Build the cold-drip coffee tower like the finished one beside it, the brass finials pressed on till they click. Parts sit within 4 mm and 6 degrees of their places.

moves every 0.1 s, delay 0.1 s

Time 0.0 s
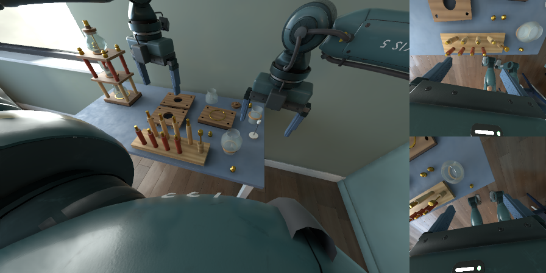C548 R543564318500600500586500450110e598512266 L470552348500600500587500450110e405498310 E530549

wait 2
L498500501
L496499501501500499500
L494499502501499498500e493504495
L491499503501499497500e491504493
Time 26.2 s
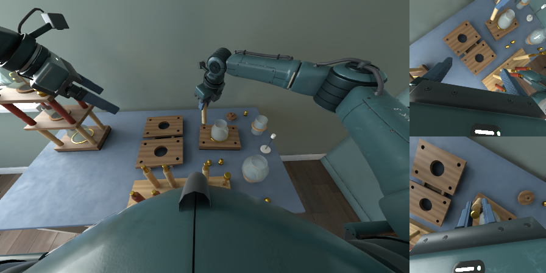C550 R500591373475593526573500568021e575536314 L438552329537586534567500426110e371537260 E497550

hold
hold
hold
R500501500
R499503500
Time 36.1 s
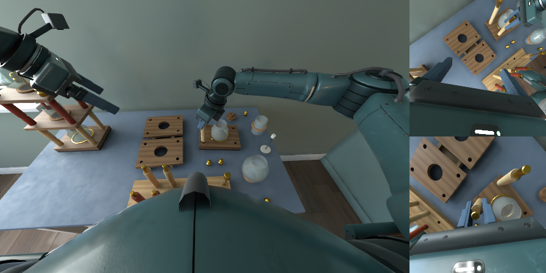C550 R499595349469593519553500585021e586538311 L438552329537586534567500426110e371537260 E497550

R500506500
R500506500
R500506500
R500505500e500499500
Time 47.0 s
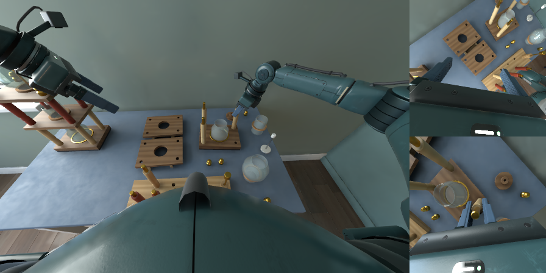C550 R537599372469593520553499585021e602542302 L438551329537586534567500426110e371537261 E497550

R500501500500501500519 L506504493500504500460
L512508485499509501460
R500500500 L517510478498513502460
R500498500 L519512476498516502460
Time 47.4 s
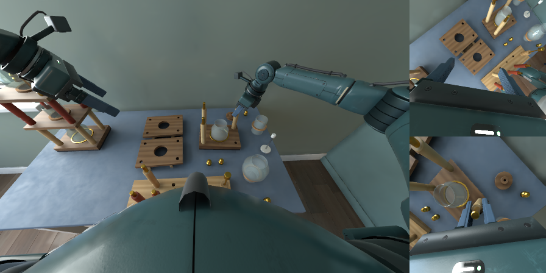C550 R537599372469593520554499584021e602542302 L441553324539587530560500420092e371537260 E497550

R500492500 L519513476499517502460
R500485500 L518512476499518503462e501499502
R500476500 L517511477499518503500
R500469500 L516512478499517502500
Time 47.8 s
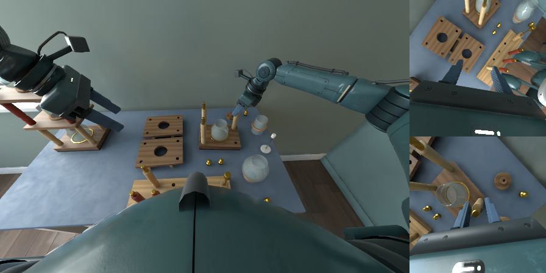C550 R537596372469593520553499584040e602540302 L449560314541589518538501407056e371539261 E497550

R500467500 L515513480498517502500
R500467500 L513512481499517503500
R504476501500503500500 L512512482499517503500
R510486503500507500500 L511512484500517503500
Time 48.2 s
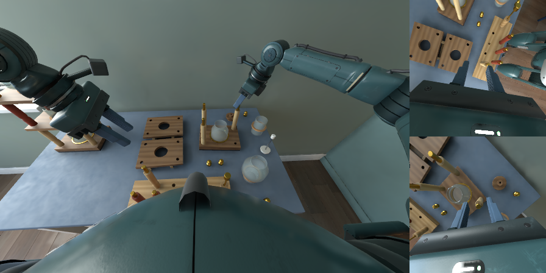C550 R537582372469593521554499584040e603535302 L455566305541591506513501401040e373541264 E497550

R521494505500512500500 L510513486500517503500
R530498507500515500500 L508514487500517503500
R538501507500517500500e516495487 L506516488500518503500
R542503507500518500500 L505518490500517503500e504507508
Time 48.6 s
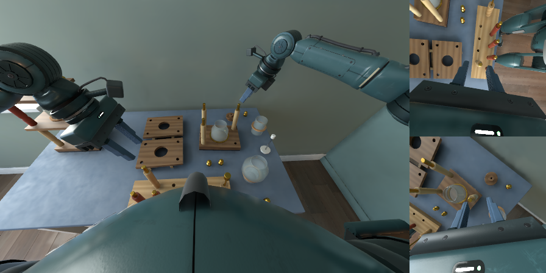C550 R546579373473593525567500575040e606534299 L458571299537593497490500401040e375544268 E497550

R546503508500518500500 L503521493500513502500
R547503508500517500500 L501521496501508501500
R548504507500517500500 L500516498
R544503506500515500500 L499508500
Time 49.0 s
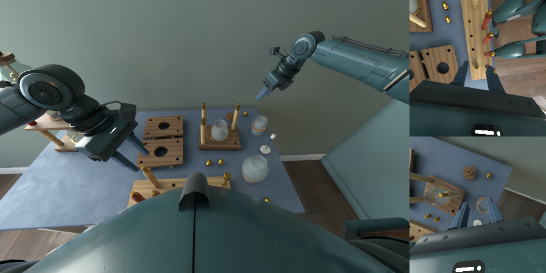C550 R568580377481593532586500552040e615533292 L460580296533594490469501405040e376547269 E497550

R535502504500512500500
R525501502500508499500 L500501500
R513501501
R505501501500501500500
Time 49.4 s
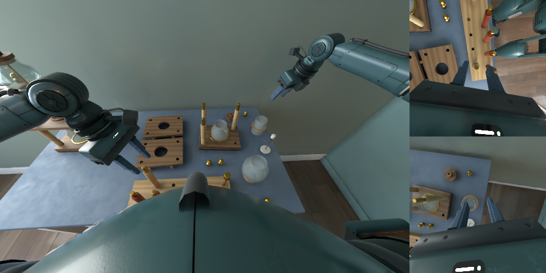C550 R582581378486593534593500538040e617534289 L460581296533594490470501405040e376547269 E497550

hold
R499500500
hold
hold
